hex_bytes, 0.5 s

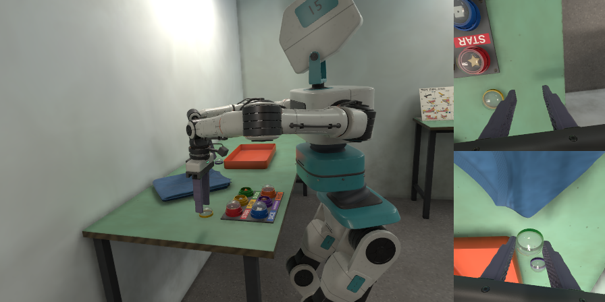R -130 394 1533, 19 91 36, -88 0 48, 51. L -117 397 900, -6 100 2, -29 0 -96, 50. Base. Camera 485, -2 24 97, 100 9 0

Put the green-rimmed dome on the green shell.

9AD59A7459E37FFC2CA9E7FC8058008008008009C7800800800
